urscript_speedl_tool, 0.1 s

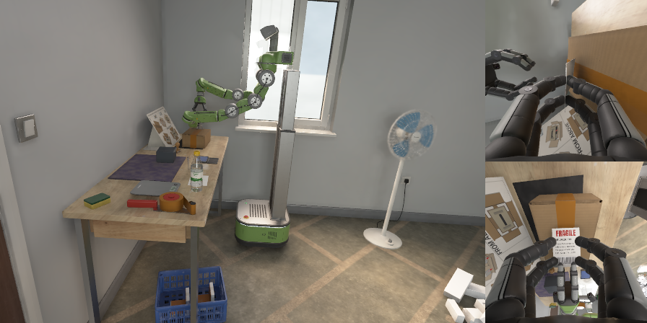R -327 425 2334, -2 97 -26, 100 0 -9, 27, tips 18 -22 146, 18 21 147, -18 22 147, -18 -22 147. L -336 480 2225, 8 38 92, -3 93 -37, 0, tips 19 5 146, 18 -6 146, -18 -7 146, -18 4 146. Base. Camera 657, 2 33 95, 100 -6 0

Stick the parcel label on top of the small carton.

speedl(in_tool([-0.047, -0.005, 0.132, 0.00, 0.00, 0.00]), a=5) # right
rq_move(199) # right
set_thumb([0.000, 0.000, 0.000]) # right
set_index([0.000, 0.000, 0.000]) # right
set_middle([0.000, 0.000, 0.000]) # right
set_ring([0.000, 0.000, 0.000]) # right
speedl(in_tool([0.001, 0.071, -0.003, -0.17, 0.01, 0.01]), a=5) # left
rq_move(255) # left
set_thumb([0.000, 0.000, 0.000]) # left
set_index([0.000, 0.000, 0.000]) # left
set_middle([0.000, 0.000, 0.000]) # left
set_ring([0.000, 0.000, 0.000]) # left
set_base([0.000, 0.000, 0.00])
